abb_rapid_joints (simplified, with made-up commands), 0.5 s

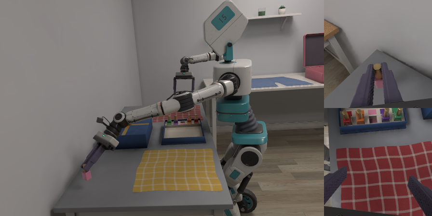R joints 126 66 -122 108 -57 73 -55, 420 -245 176, 0 39 -92, 100 0 0, 128. L joints 85 58 -102 44 -131 47 71, 609 771 113, 40 69 -60, 87 -50 0, 15. Torso joints 315. Base. Camera -50 1553 648, 33 -90 -29, -94 -32 -8
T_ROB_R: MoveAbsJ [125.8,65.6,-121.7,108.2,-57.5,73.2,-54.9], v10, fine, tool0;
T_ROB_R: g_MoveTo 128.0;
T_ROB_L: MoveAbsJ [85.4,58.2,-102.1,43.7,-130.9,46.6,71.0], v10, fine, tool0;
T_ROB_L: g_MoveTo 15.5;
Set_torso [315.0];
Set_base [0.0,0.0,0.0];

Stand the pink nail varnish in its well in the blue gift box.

T_ROB_R: MoveAbsJ [125.9,65.6,-121.7,108.2,-57.4,73.3,-54.9], v10, fine, tool0;
T_ROB_L: MoveAbsJ [97.4,74.5,-103.5,76.3,-134.3,53.7,66.8], v300, fine, tool0;
T_ROB_L: g_MoveTo 8.5;
